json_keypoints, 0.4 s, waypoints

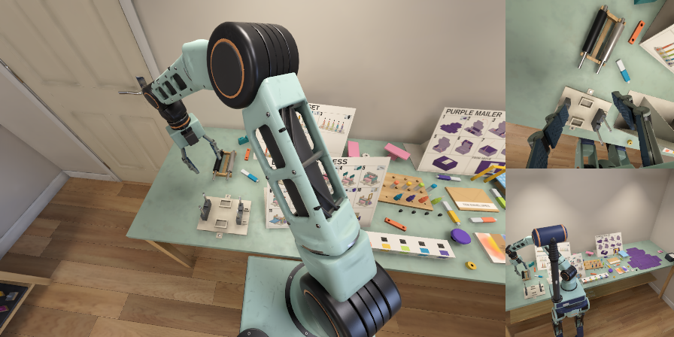R 417 362 207, -1 -24 -97, 64 -75 17, 85. Base. Head 6 53. Camera -7 143 755, 60 6 -80, 11 -99 0
{"arm": {"points": [417.9, 390.7, 323.6, 382.7, 401.6, 197.8, 450.5, 323.1, 216.1]}, "base": [0.0, 0.0, 0.000], "head": [0.106, 0.926]}

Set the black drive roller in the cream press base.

{"arm": {"points": [524.0, 381.4, 308.1, 515.1, 425.7, 185.1, 534.4, 322.3, 191.6]}}
